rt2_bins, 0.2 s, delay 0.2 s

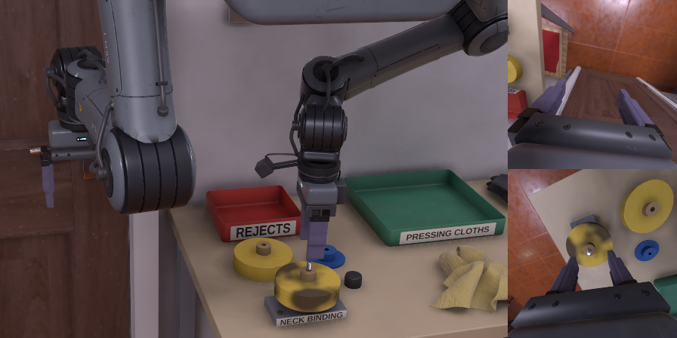R 186 -90 135, 0 0 -100, 99 -16 0, 54. L 265 277 219, 0 0 -100, 0 100 0, 94. Base. Camera -936 373 819, 87 -27 -42, -28 -96 5

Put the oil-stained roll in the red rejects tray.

0 128 127 113 127 128 129 194 128 128 128 128 128 128 0 128 128 128
